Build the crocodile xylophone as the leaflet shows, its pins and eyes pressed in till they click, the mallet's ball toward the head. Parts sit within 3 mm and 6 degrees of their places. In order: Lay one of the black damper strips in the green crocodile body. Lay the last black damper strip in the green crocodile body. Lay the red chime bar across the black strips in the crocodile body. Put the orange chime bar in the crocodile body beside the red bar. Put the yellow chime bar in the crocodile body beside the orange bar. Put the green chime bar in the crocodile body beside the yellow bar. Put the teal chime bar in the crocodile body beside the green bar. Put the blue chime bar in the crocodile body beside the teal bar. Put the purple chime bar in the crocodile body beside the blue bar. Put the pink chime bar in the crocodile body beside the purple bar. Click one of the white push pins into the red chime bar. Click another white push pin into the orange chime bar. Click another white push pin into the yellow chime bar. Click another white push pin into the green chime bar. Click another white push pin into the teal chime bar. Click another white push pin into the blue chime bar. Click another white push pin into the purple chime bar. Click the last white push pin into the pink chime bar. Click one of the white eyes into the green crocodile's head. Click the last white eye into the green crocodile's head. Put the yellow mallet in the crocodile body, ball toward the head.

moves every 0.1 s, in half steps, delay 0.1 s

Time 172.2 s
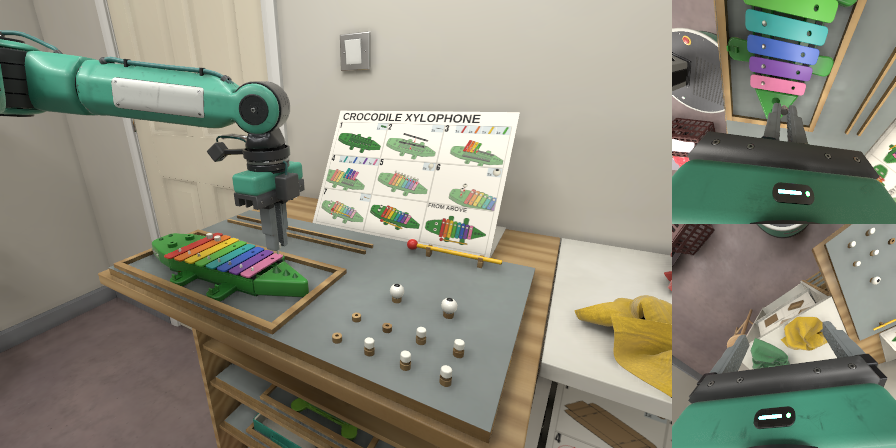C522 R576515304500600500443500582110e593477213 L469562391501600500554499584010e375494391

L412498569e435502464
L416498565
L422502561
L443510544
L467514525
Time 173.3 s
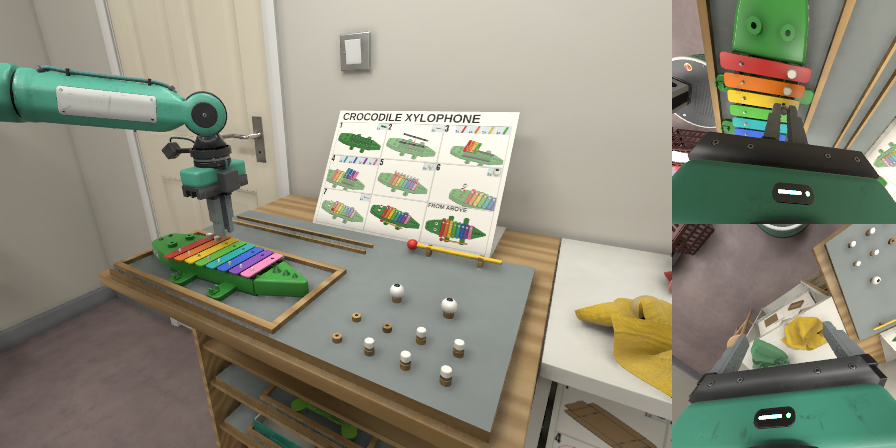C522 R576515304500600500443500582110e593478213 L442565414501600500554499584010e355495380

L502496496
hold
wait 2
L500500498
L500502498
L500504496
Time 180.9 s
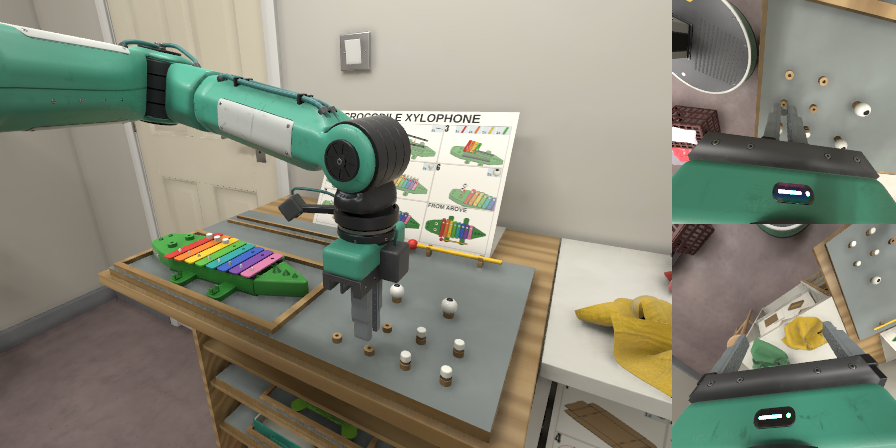C522 R576515304500600500443500582110e593478213 L504570345500600501555499584010e429498397

L436466566
L427482578e390488498
L425494581e388490494
L425498581
L425500581
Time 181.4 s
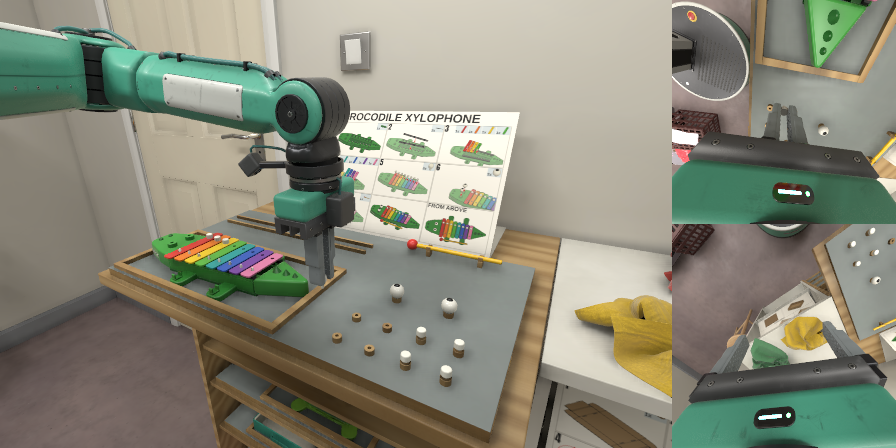C522 R576515304500600500443500582110e593477213 L488562362501600500555499584010e403493398

L427498578
L425498581
L425498581
L425498581
L427498578
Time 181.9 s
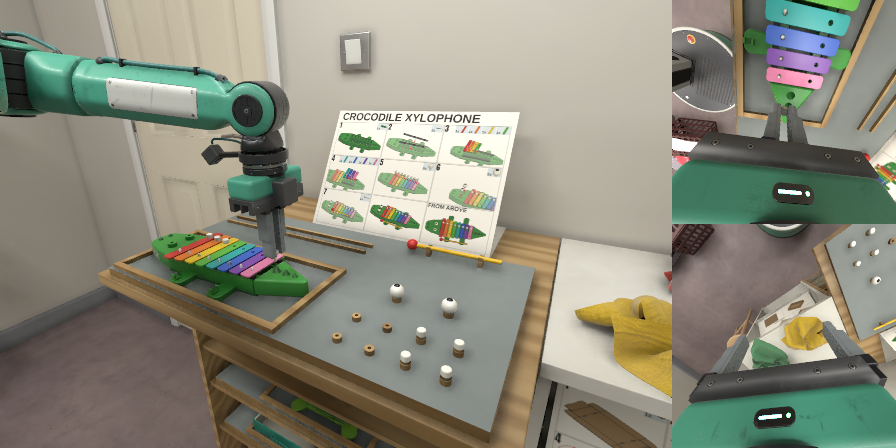C522 R576515304500600500443500582110e593477213 L469562384500600500555500584010e376494391

L427498580
L429500576
L436502568
L454508550
L471514531
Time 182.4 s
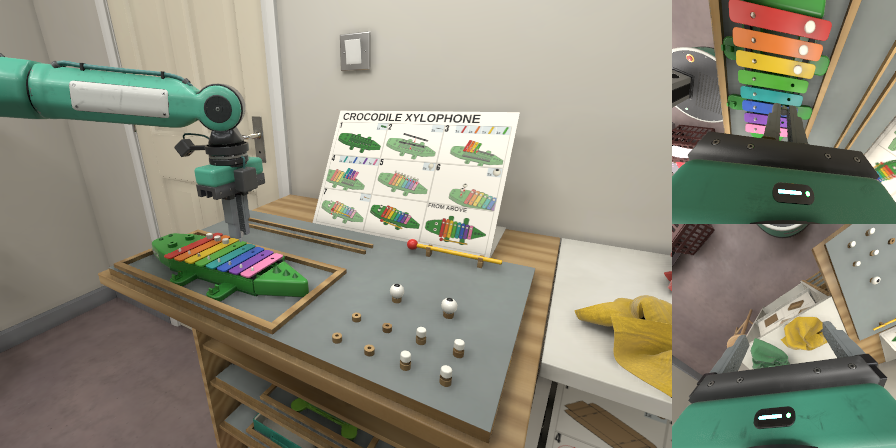C522 R576515304500600500443500582110e593477213 L451562405501600500555500584010e360494383

L486510512
hold
hold
hold
hold
hold
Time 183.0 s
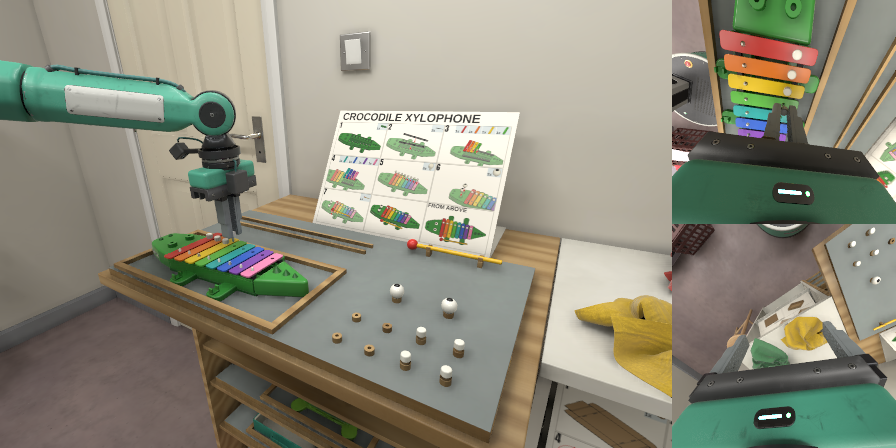C522 R576515304500600500443500582110e593477213 L447565410500600500555500584010e358495382

L502496496
hold
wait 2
L500500496
L500502496
L500506496
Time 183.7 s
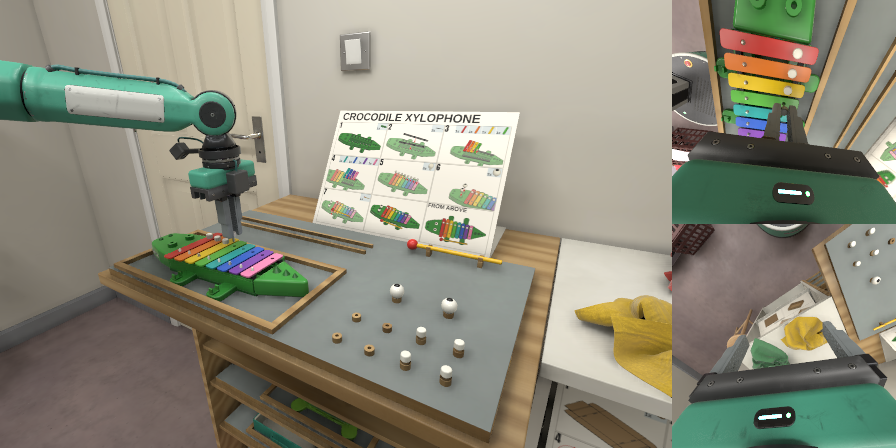C522 R576515304500600500443500582110e593477213 L447565410500600500555500584010e358495382

L500508498
L500508498
L500508498
L498508496
L498510496
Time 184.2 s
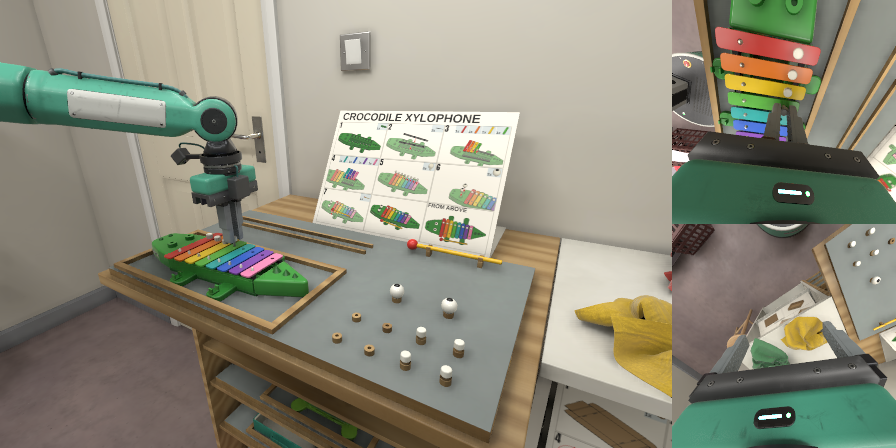C522 R576515304500600500443500582110e593477213 L447567410500600500555500584011e359495382

L498512496
L498512496
L498512496
L498516496
L496516496
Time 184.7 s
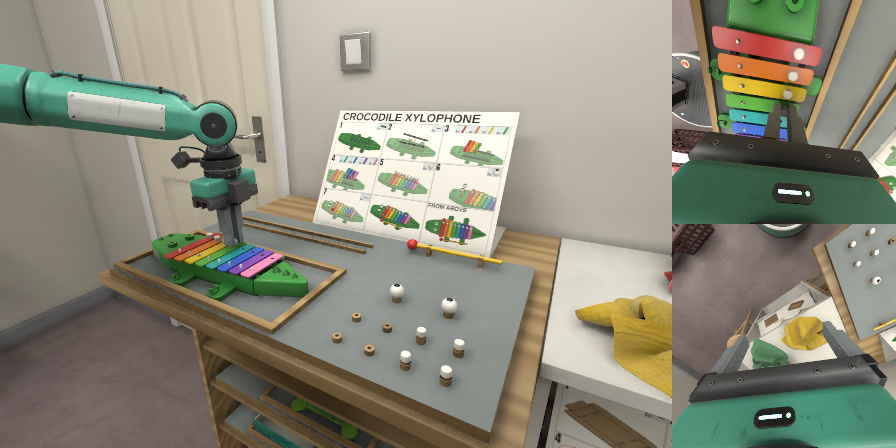C522 R576515304500600500443500582110e593477213 L447569410501600501555499584010e359495382

hold
hold
L498502496
L498496496500498502510
L498496496500498502508
L498496496500500500500
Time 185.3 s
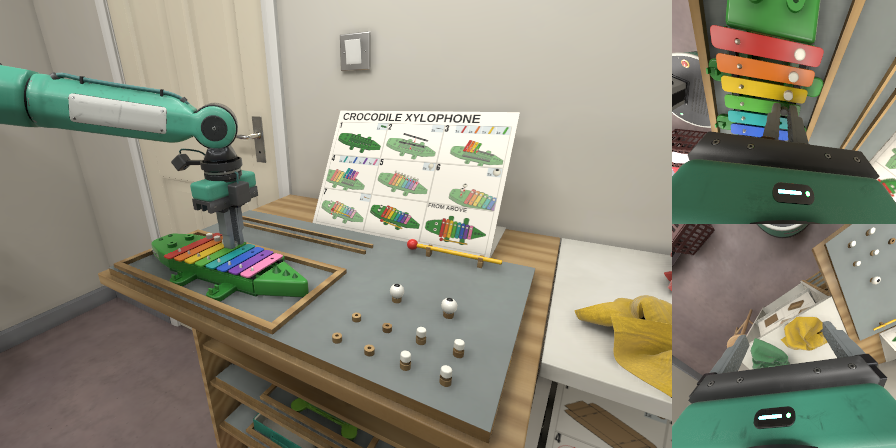C522 R576515304500600500443500582110e593477213 L447570410500600501554499584019e359495382

hold
L500494496
L502482496
L506472492500500500504
L527474477
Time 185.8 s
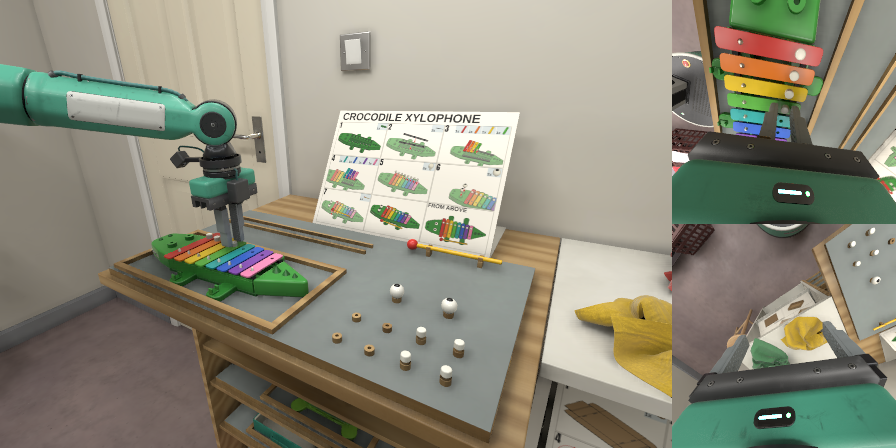C522 R576515304500600500443500582110e593477213 L447567409500600501554499584019e358495382

L551484458
Re500502500 L572492440e559494536
L586496429
L594496425
L590500425
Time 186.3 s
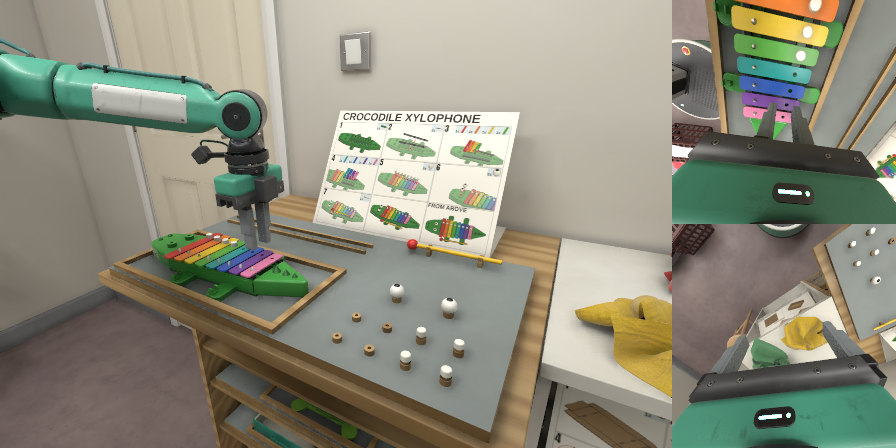C522 R576515304500600500443500582110e593477213 L464565396500600501554499584022e369494388

L592498425e597498539
L592498425e605496535
L592498425e611498528
L592498425e615500522
L592498425e617502516
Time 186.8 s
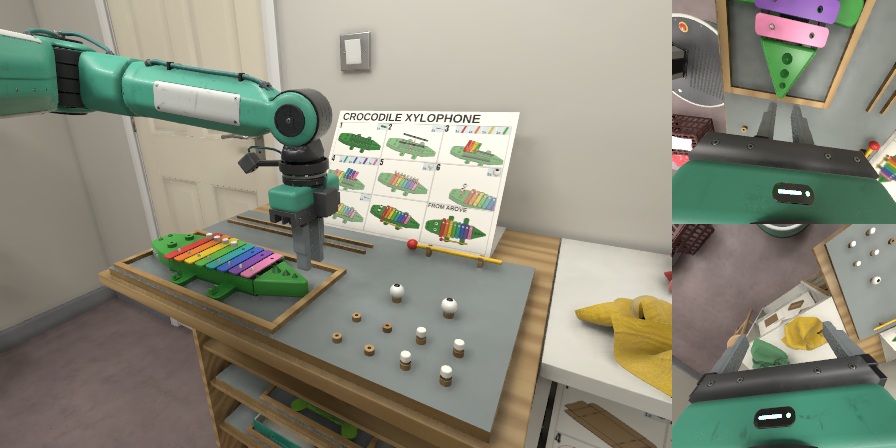C522 R576515304500600500443500582110e593477213 L488565376500600501554499584022e395494397

L592498425e620502508
L592498425e620502502
L590498427e618502494
L586504429
L578510433
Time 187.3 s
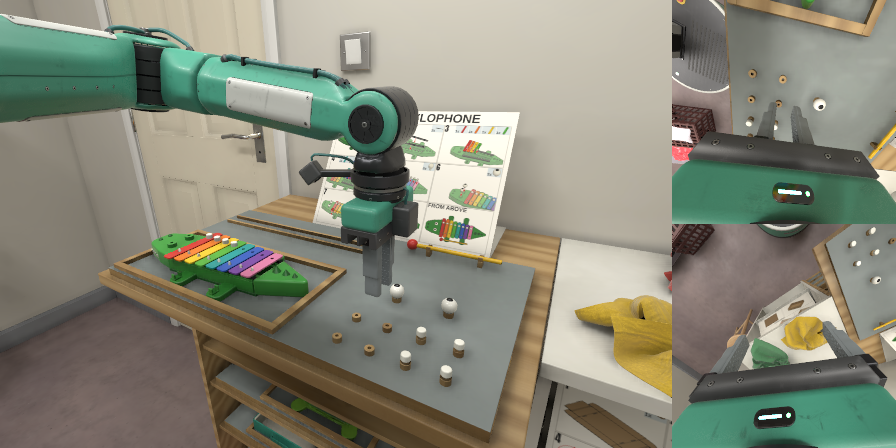C522 R576515304500600500443500582110e593477213 L512565356500600501554499584022e426494398

L555520454
L531526475
L512520490
hold
hold
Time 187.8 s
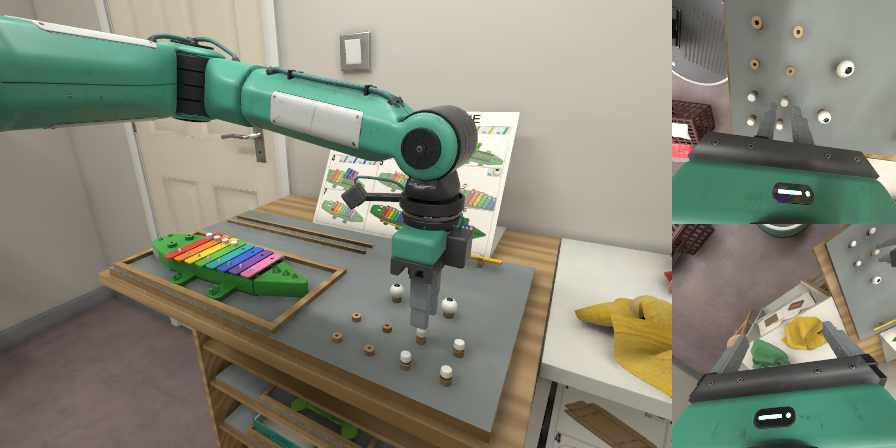C522 R576515304500600500443500582110e593477213 L522570348500600501554499584022e443498394

hold
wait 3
L496500500
hold
hold
hold
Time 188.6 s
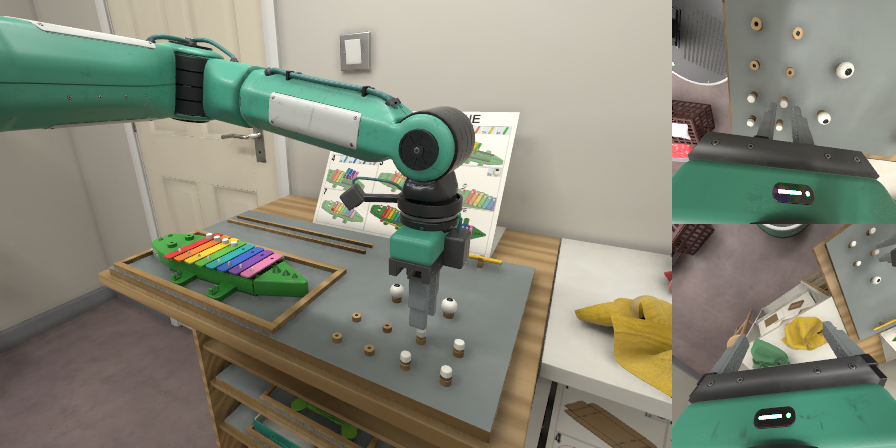C522 R576515304500600500443500582110e593477213 L522570348500600501554499584022e443498394

L498506500
L498516500
L498522500
L498520498
L498514498
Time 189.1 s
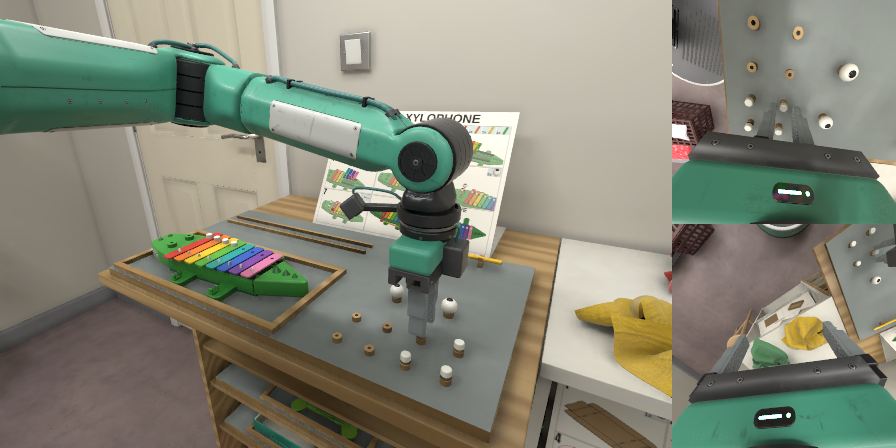C522 R576515304500600500443500582110e593477213 L522574348500600501554499584022e443500394

L498508498
hold
hold
L500498500500500500477
hold
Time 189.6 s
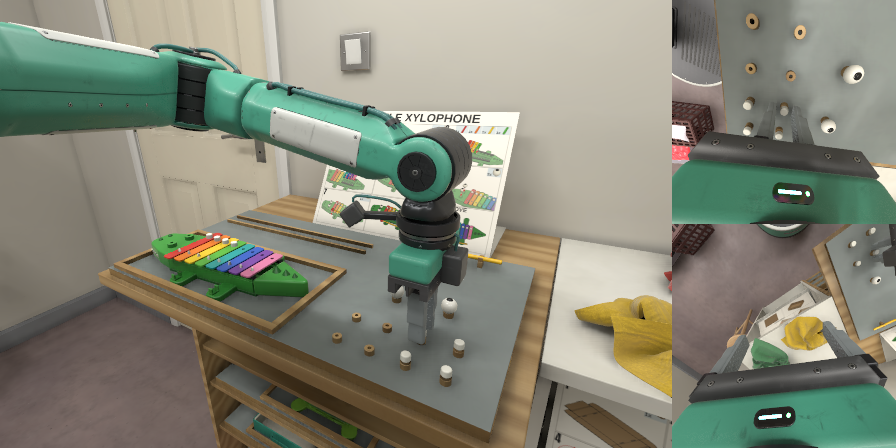C522 R576515304500600500443500582110e593477213 L522576348500600501554499584022e443501394

hold
L498498498
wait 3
L498484500
L496466502e496482502
L484446511e482466507
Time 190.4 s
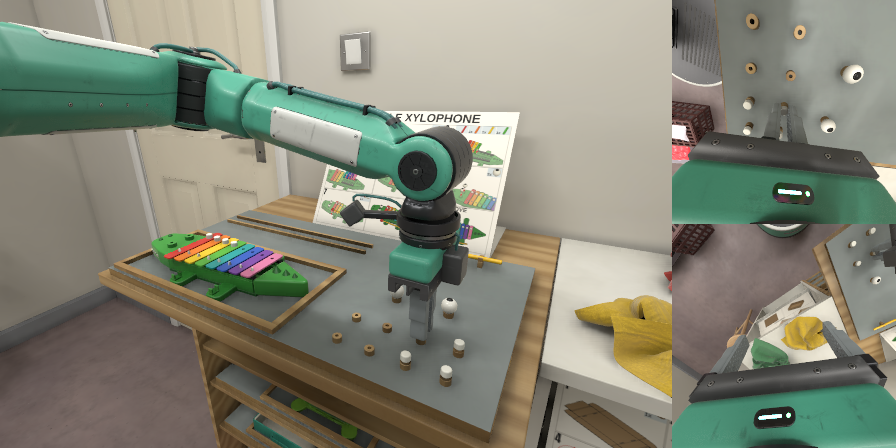C522 R576515304500600500443500582110e593477213 L522575348500600501554499584010e443500394

L467438523
L441448542
L422466561
L412484569
L410494569
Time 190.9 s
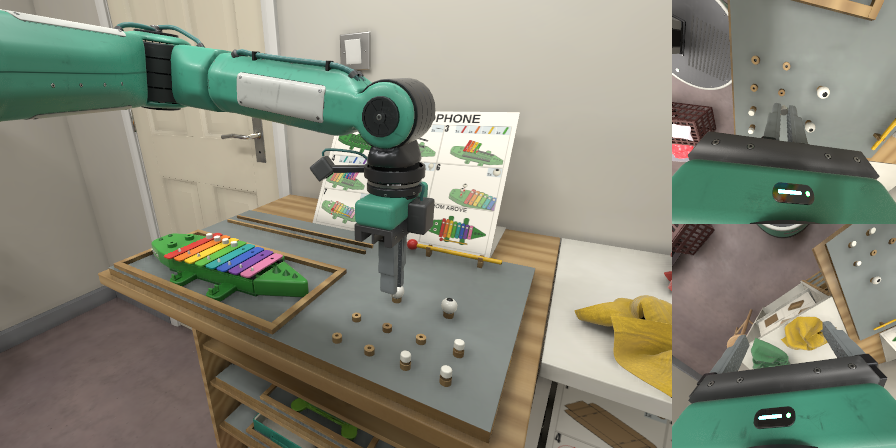C522 R576515304500600500443500582110e593477213 L511562357500600501554499584010e427493398

L410500569e388498500
L412500567e392496494
L412498567e394498488
L410498569e395502481
L412498569e403502477
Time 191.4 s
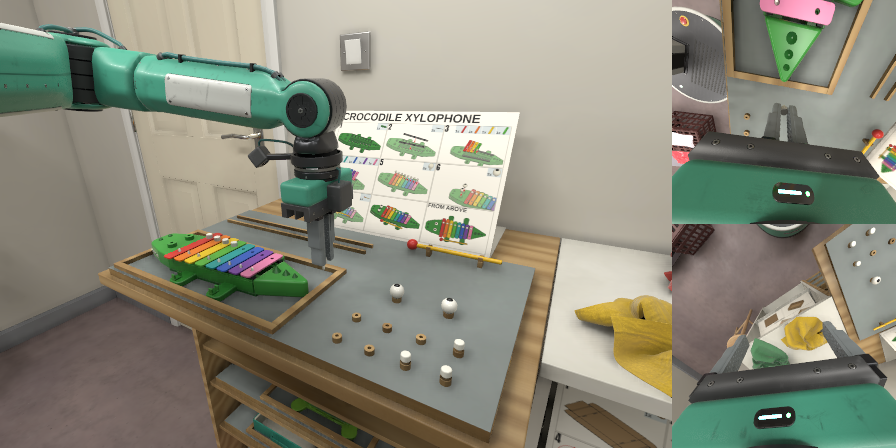C522 R576515304500600500443500582110e593477213 L488562376500600500554499584010e397493397

L412498567e407502471
L412498567e413502469
L412498569e419502467
L416498567
L422502559
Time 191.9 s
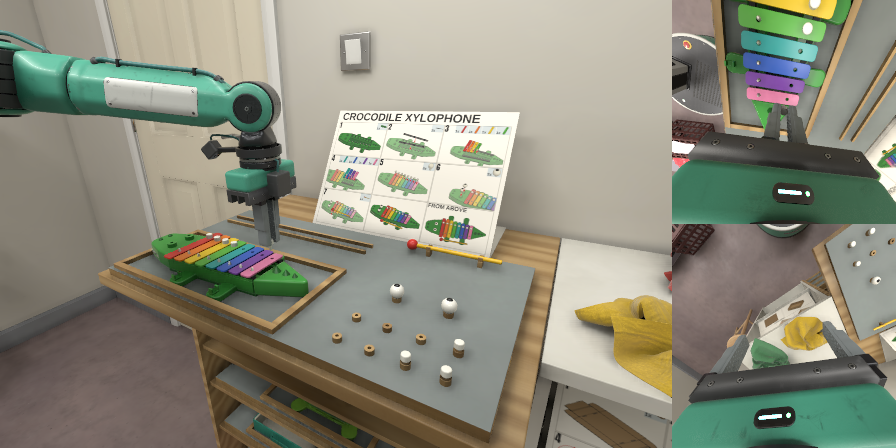C522 R576515304500600500443500582110e593477213 L465562395500600500554500584010e372494390

L445510542
L467516525
L484510511
L494502502
hold
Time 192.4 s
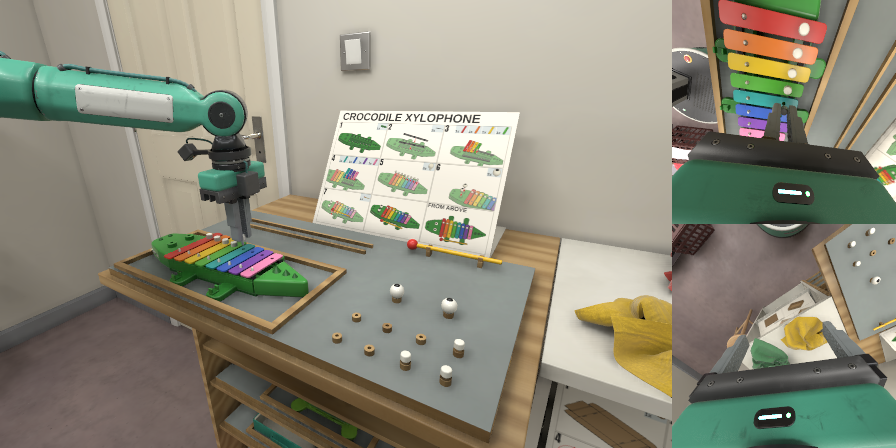C522 R576515304500600500443500582110e593477213 L452565406500600500554500584010e362494384

hold
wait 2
L502496496
hold
L502496496
hold
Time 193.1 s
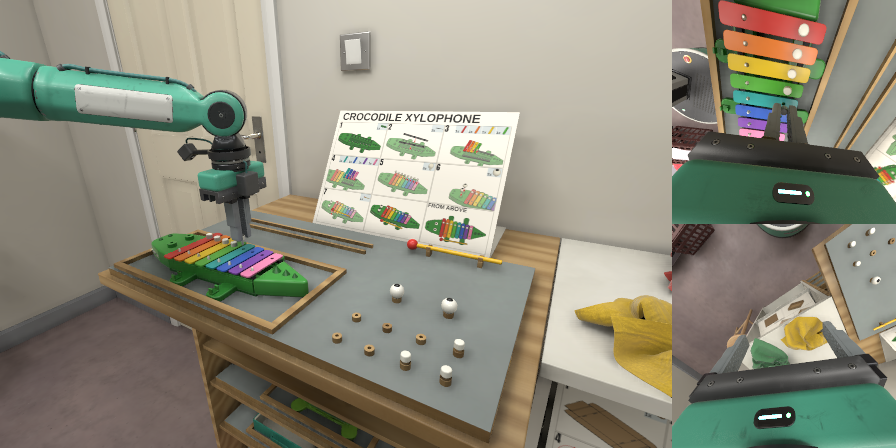C522 R576515304500600500443500582110e593477213 L452565406500600500554500584010e362494384

L500498496
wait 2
L500502496
L500506496
L500508498
L498508498
